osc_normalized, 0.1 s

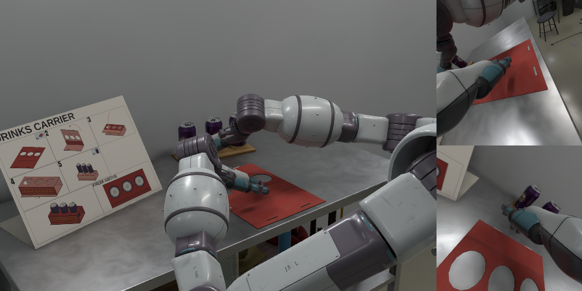R 891 195 817, 2 0 -100, 100 9 2, 0, tips 84 118 98, 33 101 129, 7 105 137. L 676 280 798, 2 -3 -100, -39 92 -3, 35, tips 73 -128 92, 37 -177 119, 6 -190 126. Base. Camera -443 970 1530, 80 -46 -37, -51 -86 -2

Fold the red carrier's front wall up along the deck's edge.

[-0.005, -0.001, -0.030, 0.000, 0.000, 0.000, 1.00, 0.000, 0.000, 0.000, 0.000, 0.000, 0.000, 0.000, 0.000, 0.000, 0.001, 0.000, -0.049, 0.000, 0.000, 0.000, 0.41, 0.000, 0.000, 0.000, 0.000, 0.000, 0.000, 0.000, 0.000, 0.000, 0.000, 0.000, 0.000]
